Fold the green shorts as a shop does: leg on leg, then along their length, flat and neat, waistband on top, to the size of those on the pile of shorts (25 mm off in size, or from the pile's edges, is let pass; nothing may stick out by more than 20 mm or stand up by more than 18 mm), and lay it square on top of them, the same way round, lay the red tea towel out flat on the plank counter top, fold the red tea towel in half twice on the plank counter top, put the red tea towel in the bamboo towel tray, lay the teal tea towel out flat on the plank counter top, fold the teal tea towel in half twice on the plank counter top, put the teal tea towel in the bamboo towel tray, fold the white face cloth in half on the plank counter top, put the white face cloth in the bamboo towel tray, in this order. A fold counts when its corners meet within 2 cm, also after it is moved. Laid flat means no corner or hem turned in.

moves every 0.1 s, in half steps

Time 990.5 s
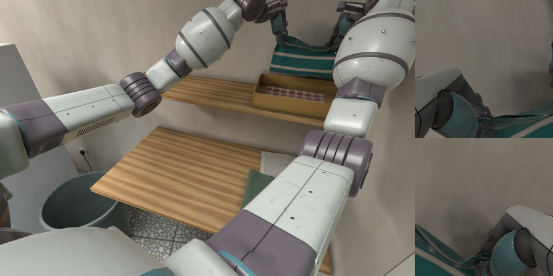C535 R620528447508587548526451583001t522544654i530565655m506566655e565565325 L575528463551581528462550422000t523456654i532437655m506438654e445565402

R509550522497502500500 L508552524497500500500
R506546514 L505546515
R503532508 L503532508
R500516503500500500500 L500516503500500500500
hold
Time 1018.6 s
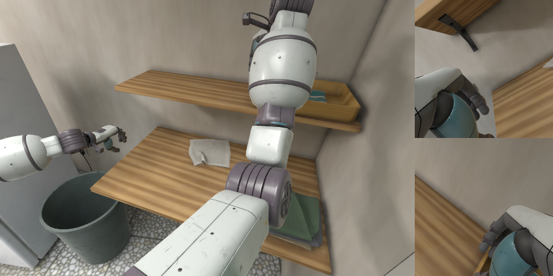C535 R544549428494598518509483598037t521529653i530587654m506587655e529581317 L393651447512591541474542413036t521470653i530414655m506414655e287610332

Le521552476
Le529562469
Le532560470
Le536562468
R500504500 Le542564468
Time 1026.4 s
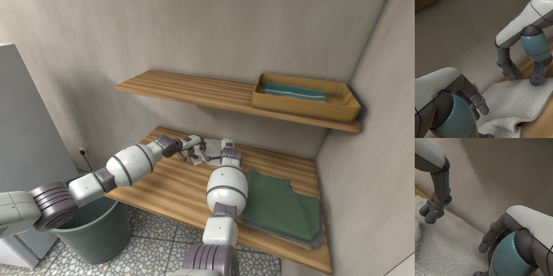C535 R530671457506590543511456589034t522531653i530586655m506586655e506630299 L494673460529590533441544432035t521470653i530414655m506414655e383631343

R500508500t500499501 L500508500500502500500
Rt500499501
Lt501502501
Rt500497501
hold
Rt500496501 L494506502t501503501
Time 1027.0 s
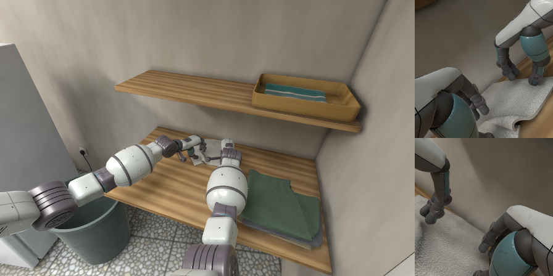C535 R530672457506590543511456589033t521532653i530586655m506586655e506630299 L494673460529590533441544433033t521468653i530414655m506414655e383631343

R500506500 L484506502500498500500
R497506497 L473506501t500504501
R495508493t500495500 L465506497500498500500t499506501
R493506487 L460506495500498500500
R490506484 L459506491t498507501
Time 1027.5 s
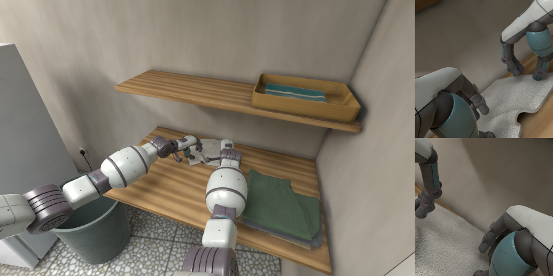C535 R530672456506590543511456589032t521533653i530586655m506586655e505632297 L489673459529590533442544432032t523467653i530414655m506414655e377634341

R485506476500498500500t500494501 L462506484501498502500
R480506469498498501500t500494501 L465506478499498503500t498508501
R478506461t500493501 L469508473t498507500e462522482
R475506458498498501500 L469506473498498501500t499508501e462522482
R473508454498498501500 L469508471
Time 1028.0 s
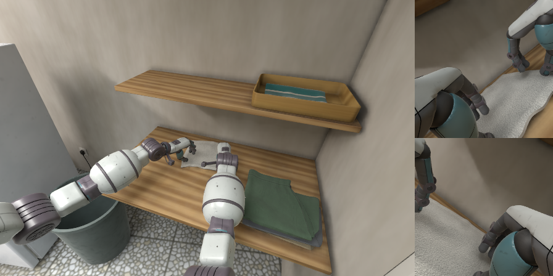C535 R524672448505590543510457590034t521531653i530586655m506586655e505639289 L479673453528590533442543431034t521468653i530414655m506414655e368639337

R473506454 L472506469498498501500t499508501
R476506455498500501500 L474508469
R477508459498498501500 L474508469499500503500
R477508459496498501500t500494502 L477508470499500503500t499508501
R477508459 L477508470497500503500
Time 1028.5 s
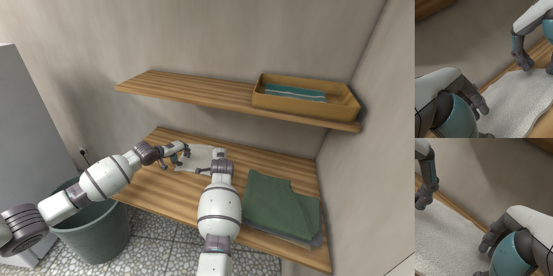C535 R518672437504591542509458590035t522530653i530586655m506586655e503646278 L473673445527591533443542430035t522469653i530414655m506414655e360645331

R477508459 L476508468
R479508459498498501500t500493501 L476508468
R479508459496498499500 L478508467499500503500
R479508459t499493500 L480508467
R482508462 L483508470496500501500
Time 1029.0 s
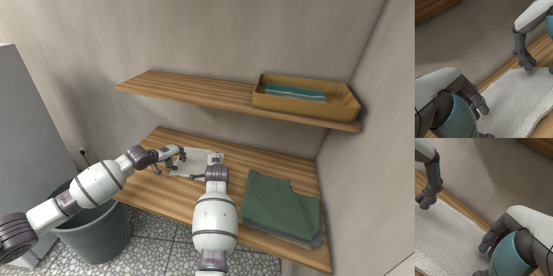C535 R512672426504592540508460591035t522530654i530586655m506586655e502652269 L468673437525591532442541429035t521470653i530414655m506414655e354648325

R485510465498500501500t499493500 L484508474
R489508474 L486508479
R491508482 L490508484499500503500
R497508491t499493501
R501508496
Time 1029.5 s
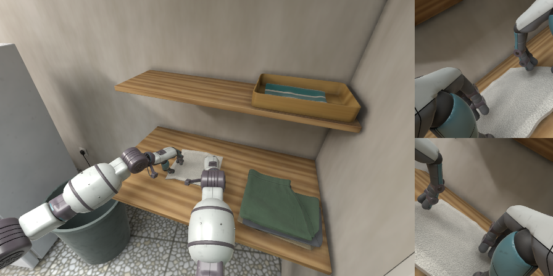C535 R509672421504592540509460591035t522530653i530586655m506586655e501654264 L465673432525592530442539429036t521470653i530414655m506414655e351650322

L499508498
hold
R501508497t498494501 L497508499
R497508491498498501500 L495508493
R492508484 L491508486
R489508474 L485508476
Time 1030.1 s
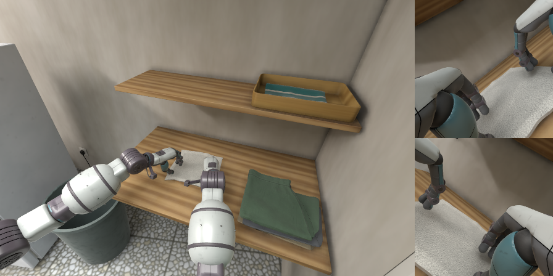C535 R508672418503592539508461592035t521531653i530586655m506586655e501654262 L464673430525592530442539429035t521470653i530414655m506414655e350651321

R484508465t499493501 L479508469
R477506459497498499500 L475508464499500503500
R476506455 L473508461
R475508454497498499500 L473508459
R475508452496498501500 L472508457496500501500t498506500
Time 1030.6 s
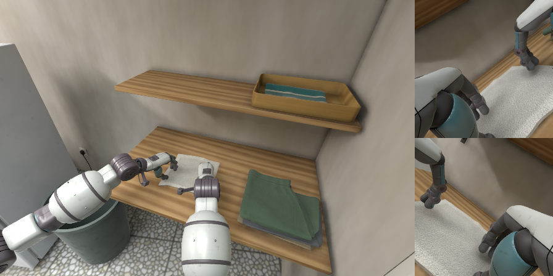C535 R502672408503593538507462592035t521530653i530586655m506586655e499658253 L458673421524592530442538428035t522470653i530414655m506414655e343654315

R475508452496498501500 L472508457
R475508454 L472508457497500503500
R475508454497498499500 L472508457
R475506452t500494501 L472506457t498507501e463504473
R476506451498498501500 L472506457
